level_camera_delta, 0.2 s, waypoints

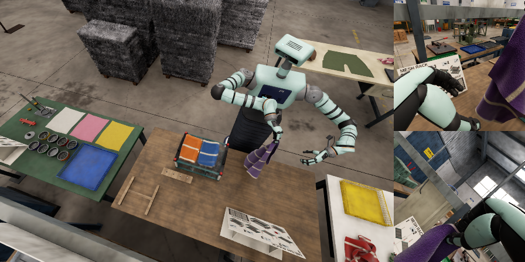R 445 754 411, 7 82 -57, 10 -57 -81, 0, tips 14 31 106, 16 43 106, 3 42 105. L 667 885 382, -60 70 38, 53 0 85, 50, tips 13 -8 105, 18 -70 105, 3 -71 105. Base. Camera 2125, 2 85 53, 100 -2 0

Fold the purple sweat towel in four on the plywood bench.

R499499501t501525489i500484493m501493496 L499500500t500500500i500499499m500500500 B500500500
